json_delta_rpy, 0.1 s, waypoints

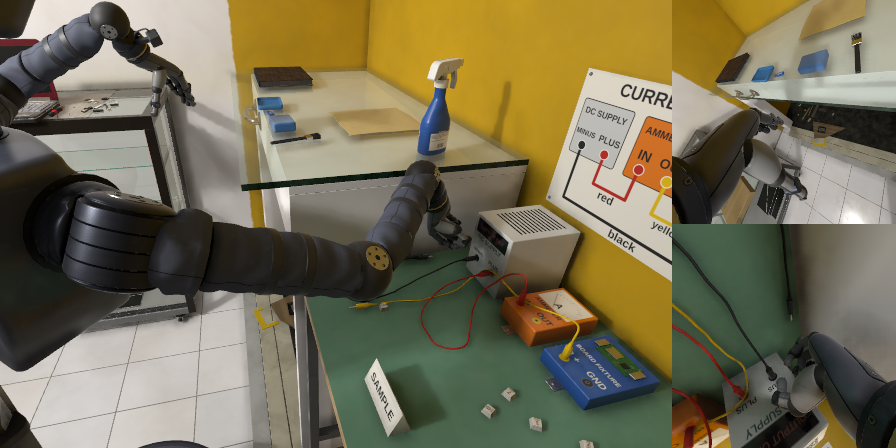R 671 -536 77, 9 -84 -54, 56 49 -67, 10, tips 17 29 107, 18 65 108, 6 43 73, -10 41 62, -21 39 57. L 538 207 338, 0 0 -100, -100 0 0, 96, tips 15 12 123, 21 -106 124, 4 -106 125, -13 -107 122, -28 -104 102. Camera -150 -615 599, 76 39 -52, 47 -88 2

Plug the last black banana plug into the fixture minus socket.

{"right": {"position": {"x": -5.2, "y": 8.1, "z": 8.2}, "rotation": {"roll": 5.4, "pitch": -0.8, "yaw": -3.9}, "thumb": {"thumb_x": -0.3, "thumb_y": 0.1, "thumb_z": -0.1}, "index": {"index_x": 0.0, "index_y": -0.2, "index_z": -0.1}, "middle": {"middle_x": -0.1, "middle_y": 0.1, "middle_z": 0.3}, "ring": {"ring_x": 0.0, "ring_y": 0.2, "ring_z": 0.7}, "little": {"little_x": 0.7, "little_y": -0.2, "little_z": 1.6}}, "left": {"position": {"x": -0.4, "y": -0.1, "z": 0.2}}}
